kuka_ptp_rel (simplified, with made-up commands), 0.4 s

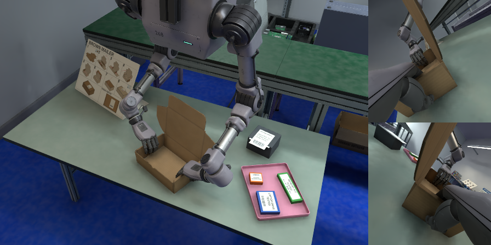R joints -38 -3 105 52 -65 -101, 121 -105 26, 6 20 -98, 22 95 21, 3, tips 12 43 122, 22 62 123, 5 61 126, -12 63 122, -33 68 109. L joints -23 5 95 58 -86 -110, 168 140 26, -4 -29 -96, 16 94 -29, 3, tips 12 -40 122, 21 -57 124, 5 -59 124, -12 -60 121, -35 -81 109. Torso joints 658. Base. Camera 948 610 1112, -64 -41 -65, -56 83 1

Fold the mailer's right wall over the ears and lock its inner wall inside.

R: PTP_REL {A1 1.24, A2 -1.46, A3 -1.66, A4 -2.53, A5 -1.26, A6 -0.80}
R: GRIP(0.0)
R: SET_thumb({thumb_x 0.9, thumb_y -1.5, thumb_z 0.8})
R: SET_middle({middle_x 0.0, middle_y -2.5, middle_z -2.0})
R: SET_ring({ring_x -0.1, ring_y 2.2, ring_z 0.9})
R: SET_little({little_x 0.2, little_y -1.1, little_z 0.0})
L: PTP_REL {A1 0.10, A2 -3.79, A3 0.97, A4 -9.80, A5 -0.66, A6 -0.14}
L: GRIP(0.0)
L: SET_thumb({thumb_x 2.3, thumb_y -0.5, thumb_z -1.3})
L: SET_index({index_x 0.0, index_y -2.3, index_z 0.7})
L: SET_ring({ring_x -0.9, ring_y -3.0, ring_z 1.2})
L: SET_little({little_x 0.3, little_y 1.5, little_z 0.0})
SET_torso({t1 -1.3})
